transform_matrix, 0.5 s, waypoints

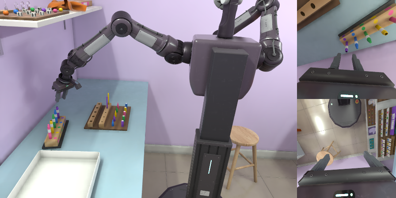R 375 -4 243, 0 0 -100, 0 100 0, 110. L -7 831 181, 14 36 -92, -93 36 0, 36. Base. Camera -1087 207 730, 90 11 -42, 14 -99 5
right matrix: -1.000 0.000 -0.002 0.375 0.000 1.000 -0.003 -0.004 0.002 -0.003 -1.000 0.243; gripper: 0.110
left matrix: -0.331 -0.934 0.137 -0.007 -0.860 0.358 0.363 0.831 -0.388 0.002 -0.921 0.181; gripper: 0.036
base: 0.000 0.000 0.000

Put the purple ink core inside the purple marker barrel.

right matrix: -1.000 0.000 -0.001 0.375 0.000 1.000 -0.001 -0.004 0.001 -0.001 -1.000 0.243
left matrix: -0.741 -0.594 0.313 0.140 -0.550 0.805 0.225 0.722 -0.385 -0.005 -0.923 0.198
